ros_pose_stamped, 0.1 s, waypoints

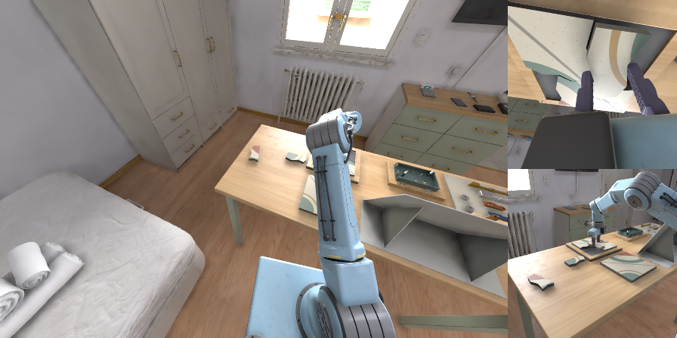R 694 -71 67, 1 -7 -100, -12 99 -7, 42. Base. Camera 17 201 659, 65 14 -75, 21 -98 0
pose: {position: {x: 0.6943, y: -0.0706, z: 0.0669}, orientation: {x: -0.061, y: 0.997, z: -0.037, w: 0.004}}
gripper: {position: 0.0422}
base: {forward: 0.0000, left: 0.0000, turn_left: 0.000}

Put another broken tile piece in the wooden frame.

pose: {position: {x: 0.6960, y: -0.0702, z: 0.0516}, orientation: {x: -0.064, y: 0.997, z: -0.036, w: 0.004}}
gripper: {position: 0.0327}
base: {forward: 0.0001, left: 0.0002, turn_left: 0.001}
